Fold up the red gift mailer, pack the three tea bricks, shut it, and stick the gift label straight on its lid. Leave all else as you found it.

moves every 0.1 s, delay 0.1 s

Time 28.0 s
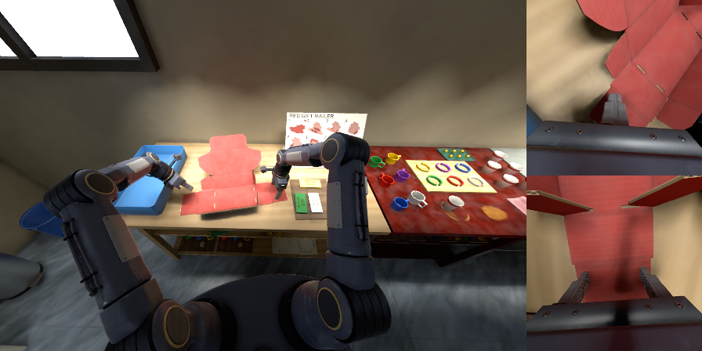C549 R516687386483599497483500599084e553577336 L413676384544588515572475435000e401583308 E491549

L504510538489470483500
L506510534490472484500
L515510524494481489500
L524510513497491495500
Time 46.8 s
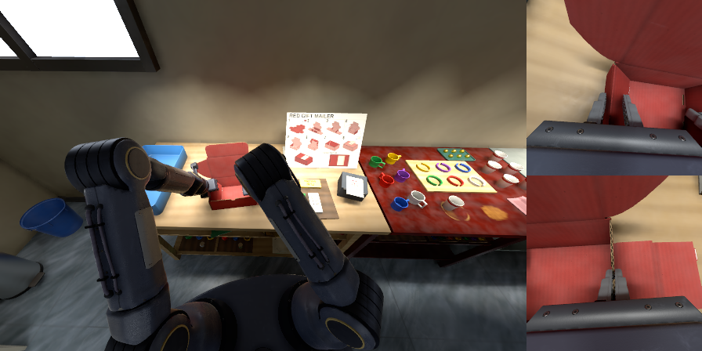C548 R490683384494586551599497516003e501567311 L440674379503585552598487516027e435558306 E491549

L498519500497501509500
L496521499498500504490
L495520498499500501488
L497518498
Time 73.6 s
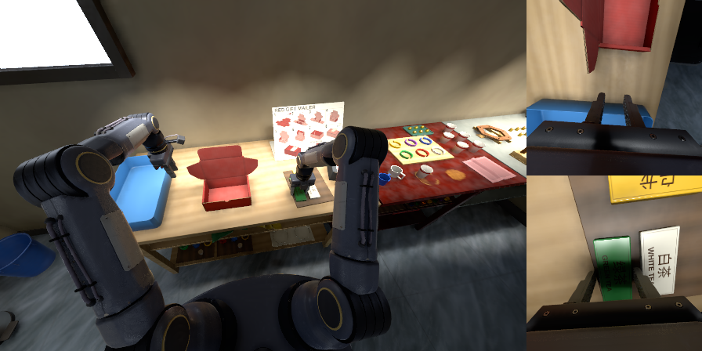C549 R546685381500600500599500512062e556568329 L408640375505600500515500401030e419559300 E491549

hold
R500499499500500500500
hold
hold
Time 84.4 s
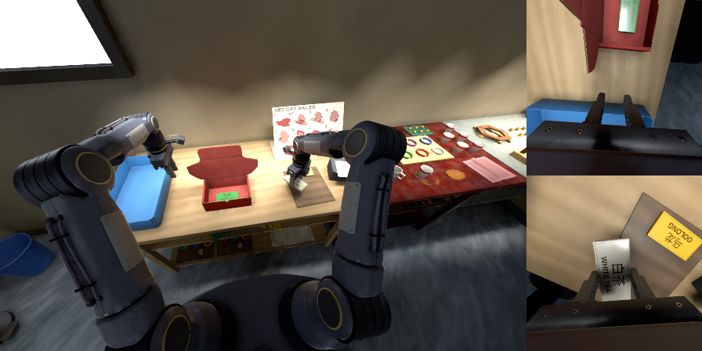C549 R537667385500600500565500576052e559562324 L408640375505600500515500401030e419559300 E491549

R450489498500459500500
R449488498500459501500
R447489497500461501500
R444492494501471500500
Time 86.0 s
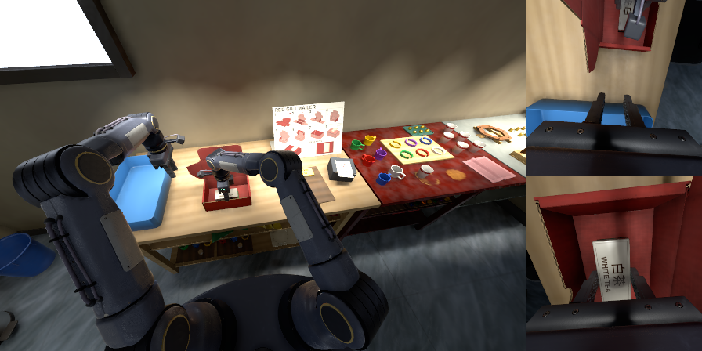C549 R457680376500600500485500599052e513587332 L408639375505600500515500401030e419559300 E491549

hold
hold
hold
hold
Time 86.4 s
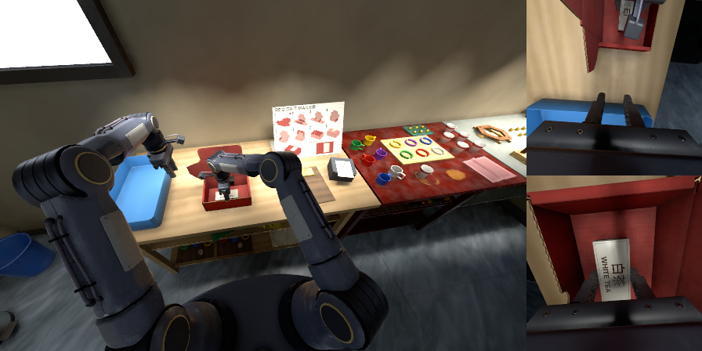C549 R457682376500600500485500599052e513588332 L408639375505600500515500401030e419559300 E491549

hold
R502498499
hold
hold
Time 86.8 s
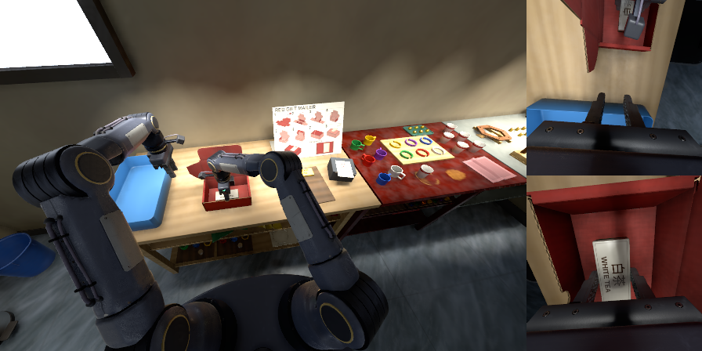C549 R458682376500600500485500599052e513588332 L408639375505600500515500401030e419559300 E491549

hold
R501499499500500500512
hold
hold
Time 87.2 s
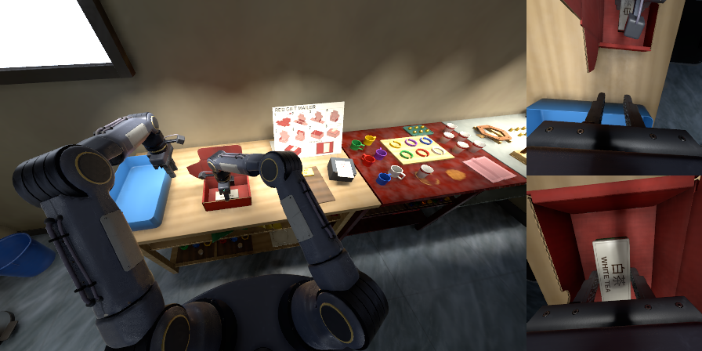C549 R458682376500600500485500599052e513588332 L408639375505600500515500401030e419559300 E491549

hold
hold
hold
R501493500500500500506
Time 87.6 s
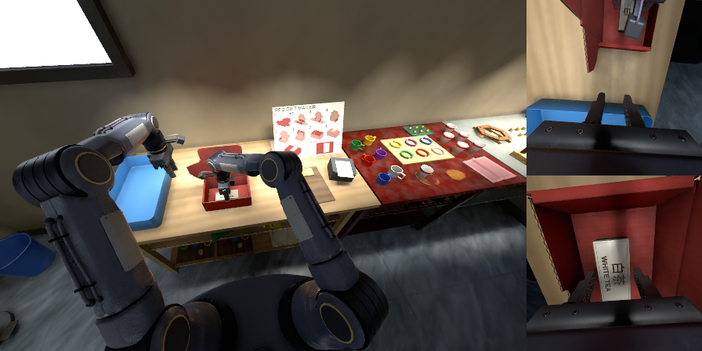C549 R458682376500600500485500599064e513588332 L408639375505600500515500401030e419559300 E491549

R501482499
R505466499
R513452501
R525453504
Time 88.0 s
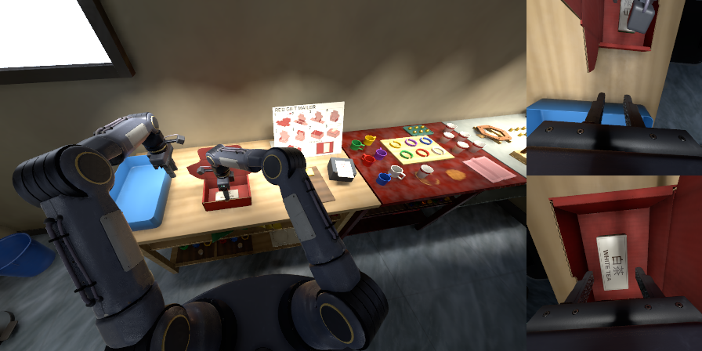C549 R460668376500600500484500599070e517580330 L408639375505600500515500401030e419559300 E491549

R540470505
R551485507
R559495509
R563499510
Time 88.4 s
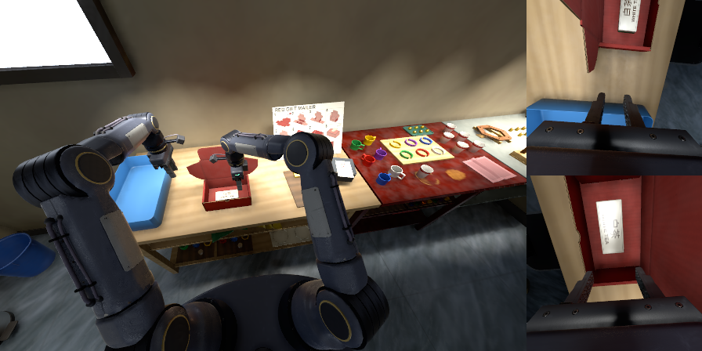C549 R477660379500600500485500599070e528571329 L408639375505600500515500401030e419559300 E491549

R565500510
R563500514
R559501520
R557503527500501500500
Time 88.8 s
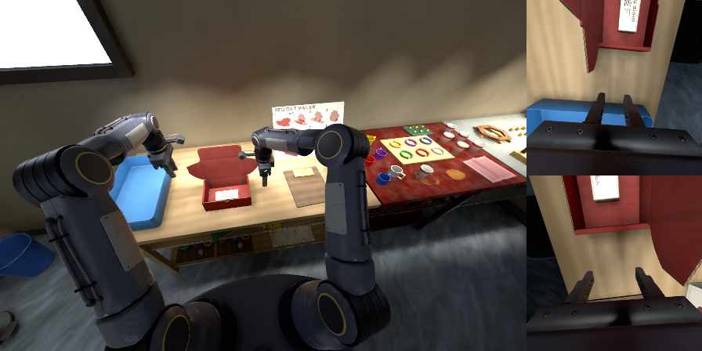C549 R504660385500600500484500599070e545566329 L408639375505600500515500401030e419559300 E491549

R555504531500502500500
R554504534500502500500
R554504535501502500500
R554504534501503500500
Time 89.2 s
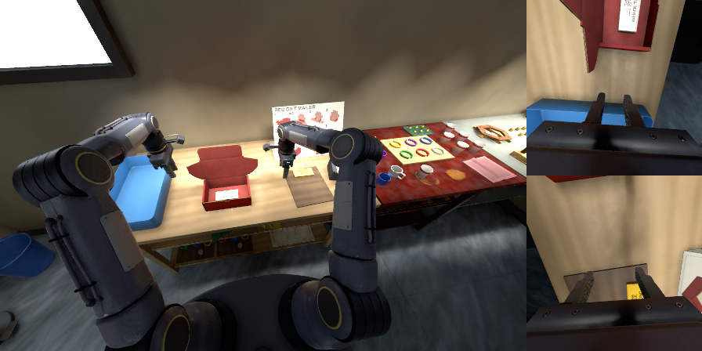C549 R529662399499600500487500599070e556572332 L408639375505600500515500401030e419559300 E491549

R552504533
R547503530500502499500
R533502521
R519501512
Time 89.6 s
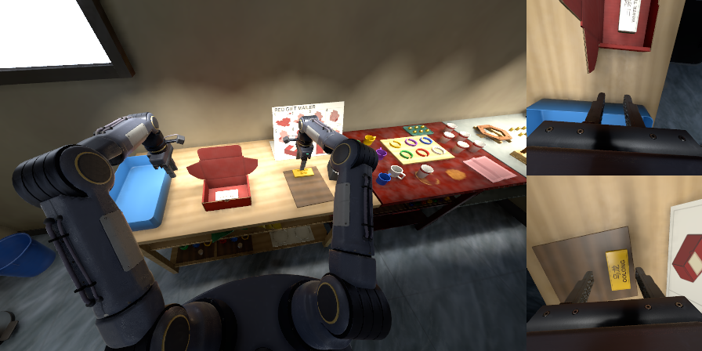C549 R551664414500600499490501600070e562587338 L408639375505600500515500401030e418559300 E491549

R507500504
hold
hold
hold
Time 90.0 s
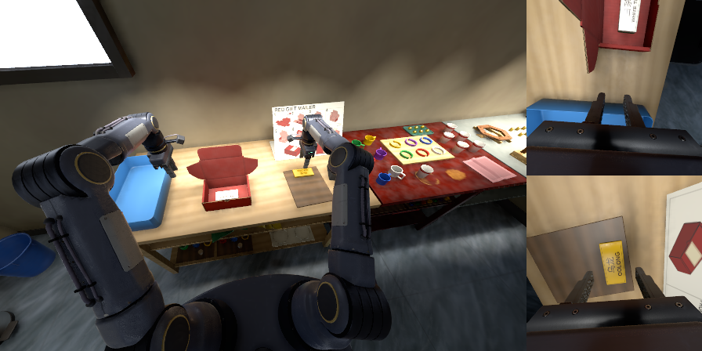C549 R553664415500600500490500600070e562589339 L408639375505600500515500401030e419559300 E491549

hold
R499499498
hold
R499499499
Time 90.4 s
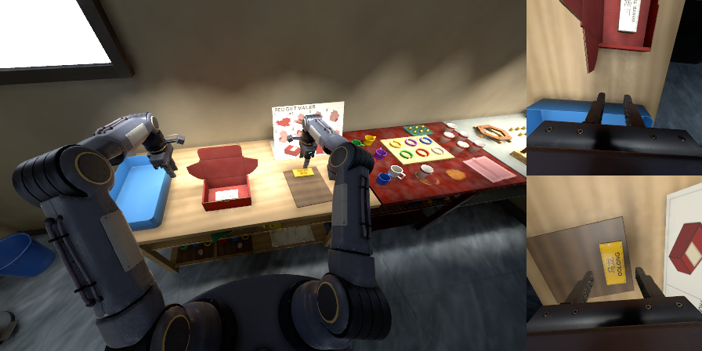C549 R553664415500600500490500600070e562588339 L408639375505600500515500401030e419559300 E491549

hold
hold
R505512498500499500500
R510527498500497500500
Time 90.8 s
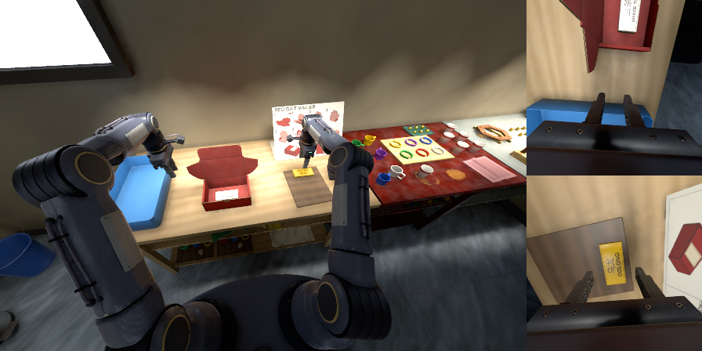C549 R553664415500600500490500600070e562588339 L408639375505600500515500401030e419559300 E491549

R512538498500497500500
R510539499500497500500
R506532498
R503519499501499500500
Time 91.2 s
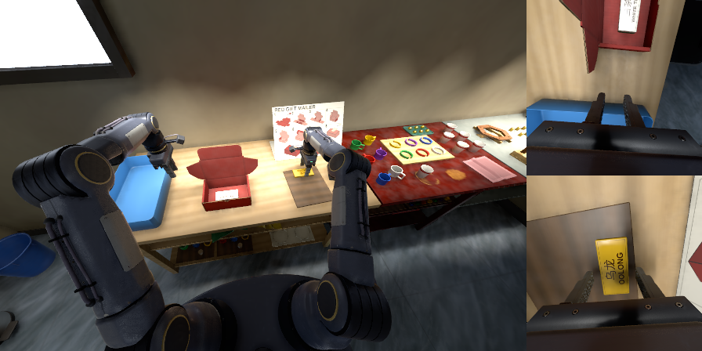C549 R557681415500600499486501599070e564596341 L408639375505600500515500401030e418559300 E491549

R501508499
hold
hold
R500499498500500500478
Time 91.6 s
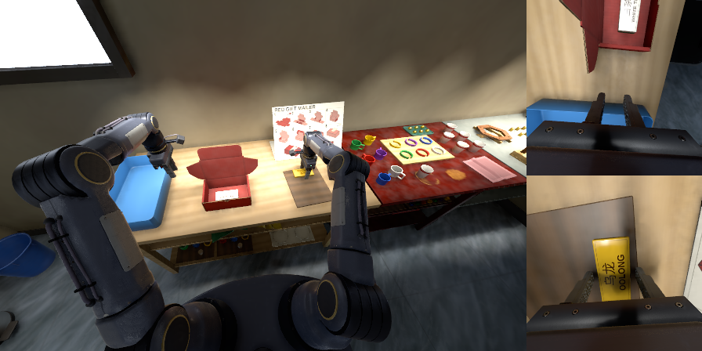C549 R558684415500600500485500599070e565599341 L408639375505600500515500401030e418559300 E491549

hold
hold
hold
hold
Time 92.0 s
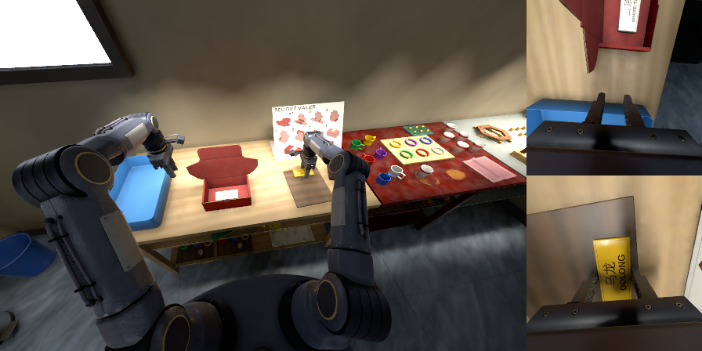C549 R558684415500600500485500599052e565598341 L408639375505600500515500401030e419559300 E491549

hold
hold
R500499499500500500495
hold
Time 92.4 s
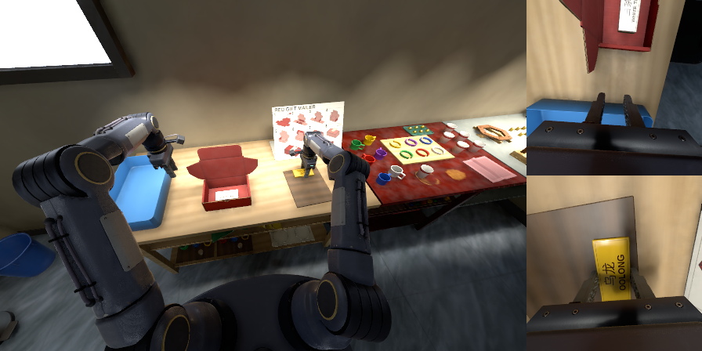C549 R558684415500600500485500599052e565598341 L408639375505600500515500401030e419559300 E491549

hold
R497486499
R494473497
R484466491
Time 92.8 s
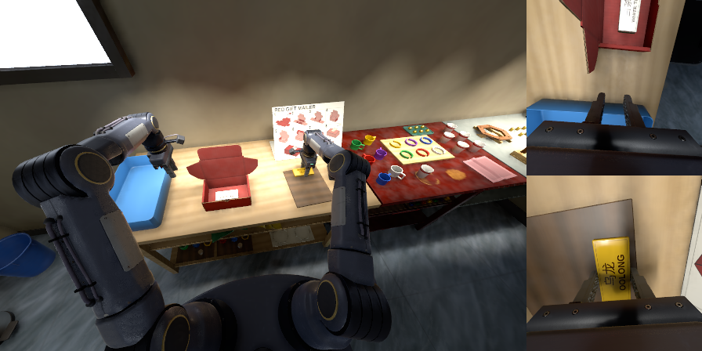C549 R557681415500600500485500599052e565597341 L408639375505600500515500401030e418559300 E491549

R472466483
R458474473
R450483467e490468488
R445486464
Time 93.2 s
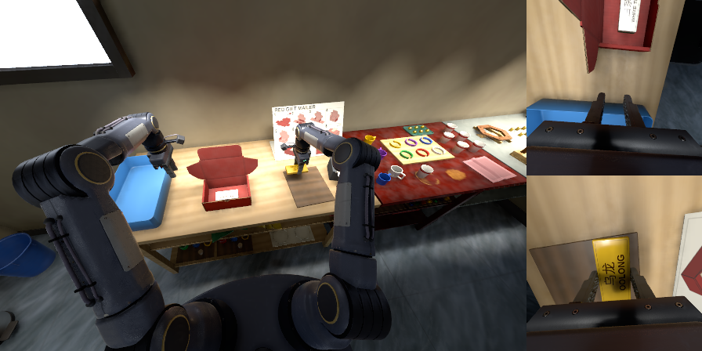C549 R540668405500600500485500599052e561579335 L408639375505600500515500401030e419559300 E491549

R444486463
R444486463
R444486465
R443488469500499501500
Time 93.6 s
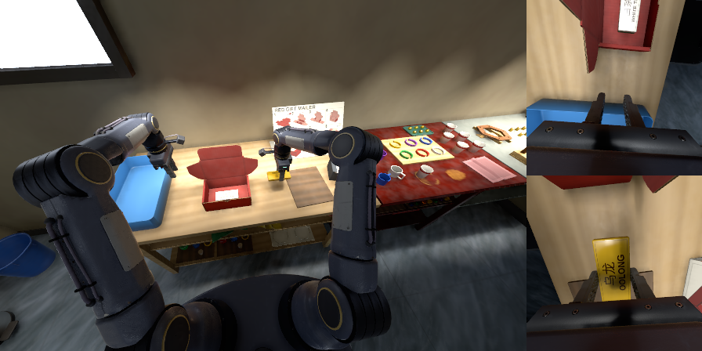C549 R516663389500600500485500599052e553568330 L408640375505600500515500401030e419559300 E491549

R439491473
R437495481
R436498487
R435499488
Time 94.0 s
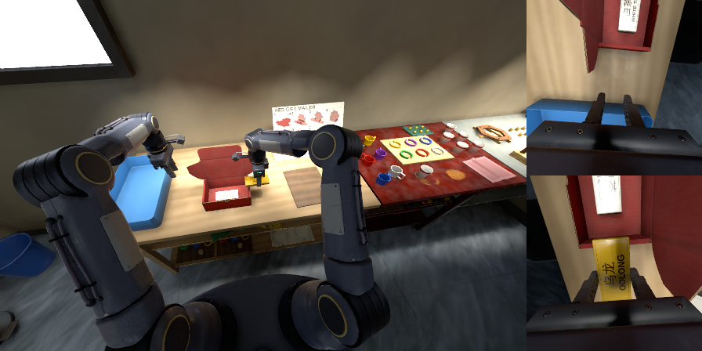C549 R491660381500600500484500599052e542567329 L408640375505600500515500401030e419559300 E491549

R436500488
R443506490
R452515492
R468530494
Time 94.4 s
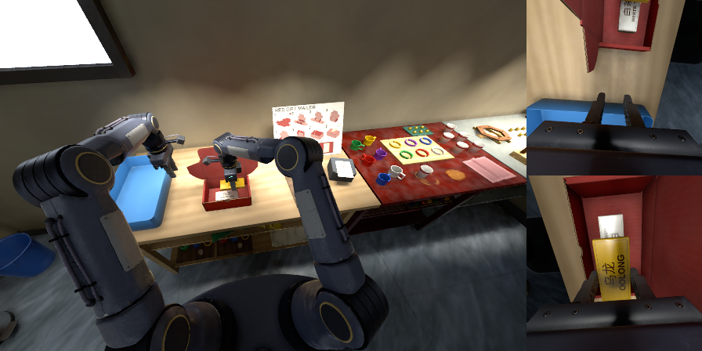C549 R462664376500600500484500599052e519577329 L408640375505600500515500401030e419559300 E491549

R482540496
R495533499
R500519500
R501508499
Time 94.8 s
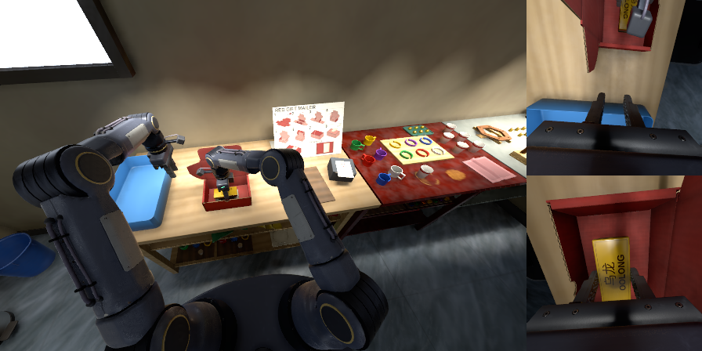C549 R457677376500600500484500599052e514585331 L408640375505600500515500401030e419559300 E491549

R501502499
hold
hold
hold
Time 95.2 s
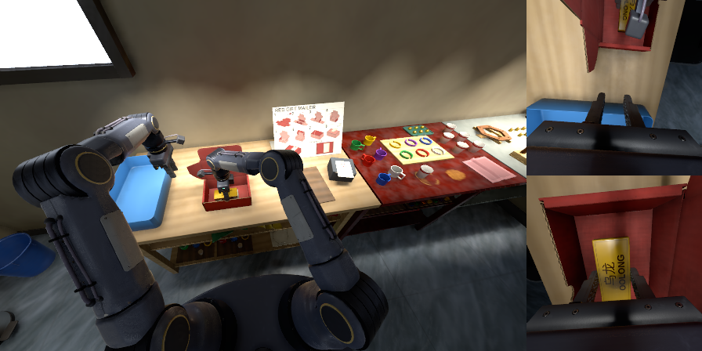C549 R457679376500600500484500599052e513586331 L408640375505600500515500401030e419559300 E491549

hold
R502498499
R503498499
hold
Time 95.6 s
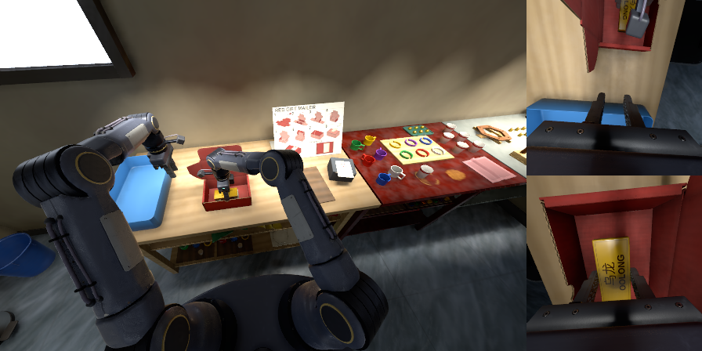C549 R457678376500600500484500599052e513586331 L408640375505600500515500401030e419559300 E491549

hold
hold
R501500499500500500512
hold
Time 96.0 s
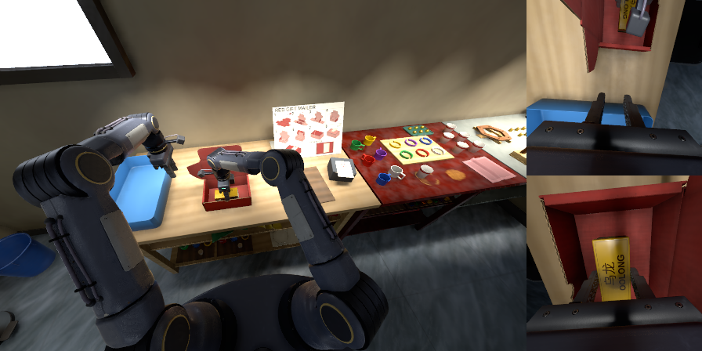C549 R458678376500600500484500599052e514585331 L408640375505600500515500401030e419559300 E491549

hold
hold
hold
hold
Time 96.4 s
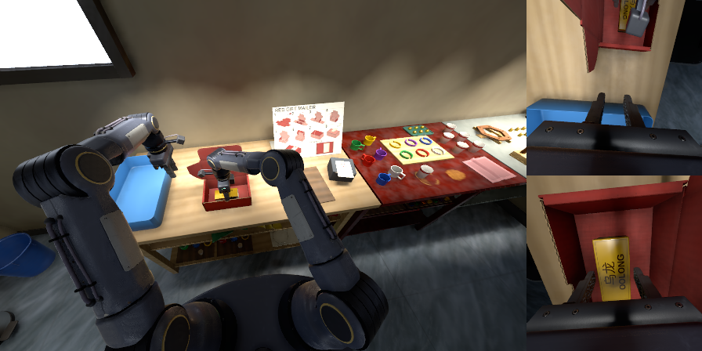C549 R458678376500600500484500599064e514586331 L408640375505600500515500401030e419559300 E491549

R501493499500500500491
R501482499
R504469499500500500481
R510457499500500501500
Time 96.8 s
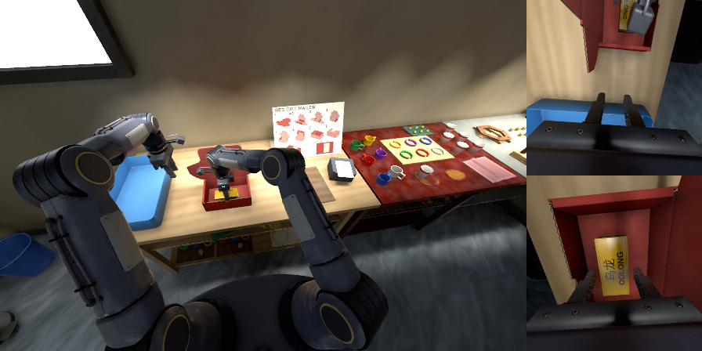C549 R458673376500600500484500599059e514584331 L408640375505600500515500401030e419559300 E491549

R524457500500500502486
R541466502499500504500
R552474504498500506493 L504498502
R556477505499500506500 L508497508
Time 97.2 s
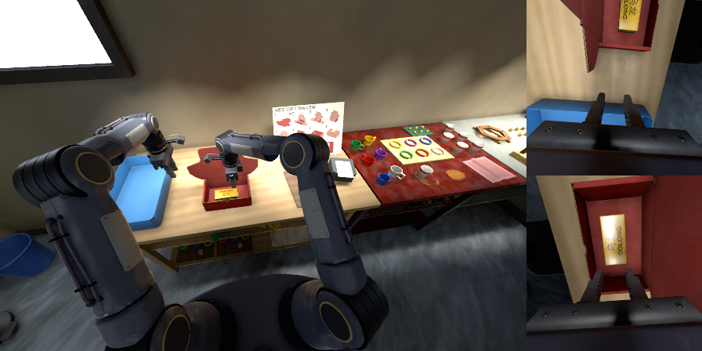C549 R471657377495600499484500599031e526571328 L408640375505600500515500401030e419559300 E491549

R555478508499500509500 L514495516
R552477514497500514500 L521493524
R549478522496500519500 L522493526
R541479527496500524500 L516495519
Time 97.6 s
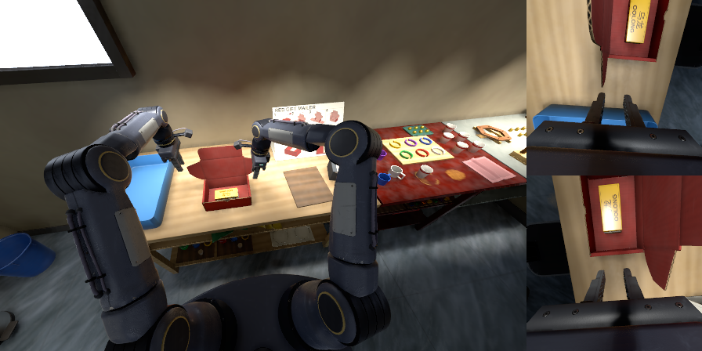C549 R494647382478597496484500599030e550563326 L415637384505600500515500401030e422563305 E491549

R526485530495500528500 L509497510
R507494532495500532500 L504498503
R494501529495500530500
R490504522496500523500
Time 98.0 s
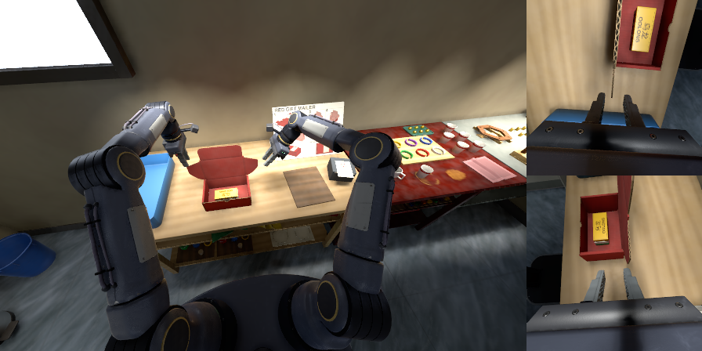C549 R502642395439578490484500599030e569575331 L418637388505600500515500401030e425567310 E491549

R492503513498500515500
R496501504
hold
hold
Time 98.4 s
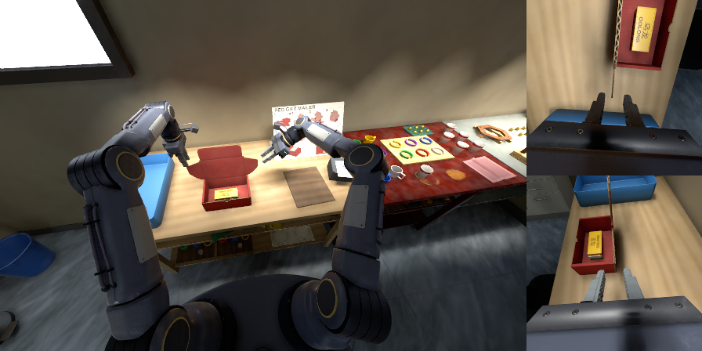C549 R500643401425565488484500599030e572588336 L418636387505600500515500401030e425567310 E491549

hold
hold
hold
R498500498
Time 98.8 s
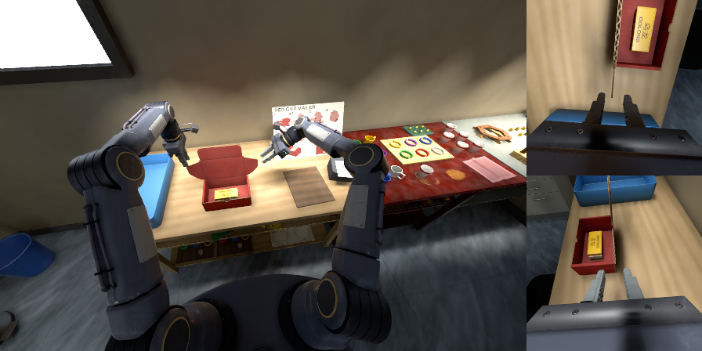C549 R499644401426566488484500599030e572588336 L418637388505600500515500401030e425567310 E491549

L499499498
hold
hold
hold
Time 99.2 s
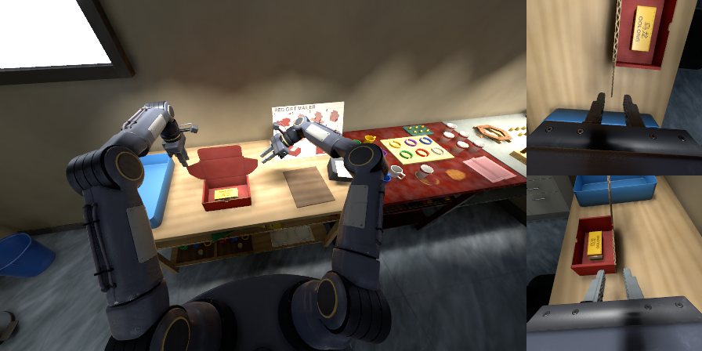C549 R499644400426566488484500599030e572588336 L418636387505600500515500401030e425567310 E491549

hold
Re494497501
Re488491500
Re486490500
